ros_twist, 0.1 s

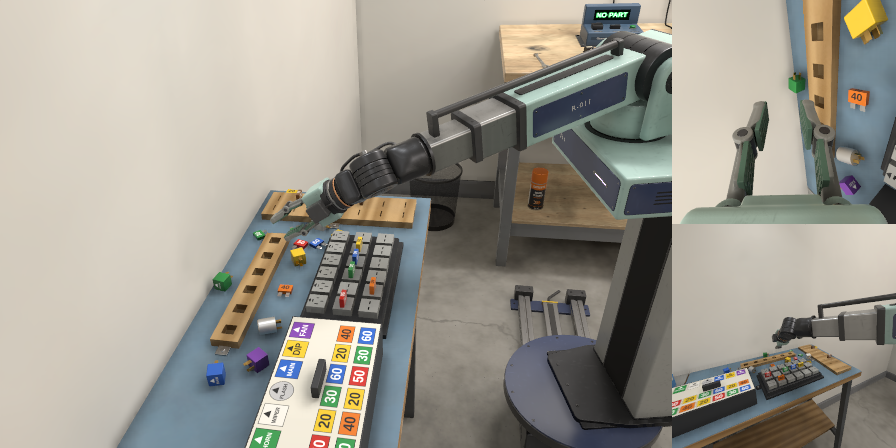R 781 144 965, 77 -25 -58, -53 24 -81, 33. Base. Camera 674 1113 1588, 0 -84 -54, -100 3 -6

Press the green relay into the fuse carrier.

twist: {linear: {x: 0.139, y: -0.004, z: -0.025}, angular: {x: 1.15, y: 0.11, z: -1.09}}
gripper: {position: 0.033}
cmd_vel: {linear: {x: 0.000, y: 0.000}, angular: {z: 0.00}}
